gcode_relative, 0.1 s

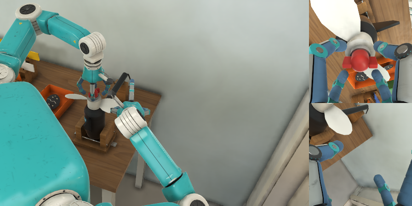R 393 49 1106, 46 69 -56, 83 -55 0, 70, tips 0 -42 123, 96 0 108, 0 41 123, -92 0 112. L 356 246 1049, 0 1 -100, -54 -84 -1, 59, tips 0 35 123, 36 0 123, 0 -38 123, -35 0 123. Base. Camera -68 -611 1877, 48 56 -67, 81 -57 10

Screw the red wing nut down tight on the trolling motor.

T1 G91 G1 X0.0 Y0.0 Z0.0 A0.0 B0.0 C0.0 S70.2
T2 G91 G1 X0.0 Y0.0 Z0.0 A0.0 B0.0 C0.0 S37.0
T2 M100 (thumb) 0.0 -2.9 0.0
T2 M100 (index) -2.9 0.0 0.0
T2 M100 (middle) 0.0 2.7 0.0
T2 M100 (ring) 2.9 0.0 0.0
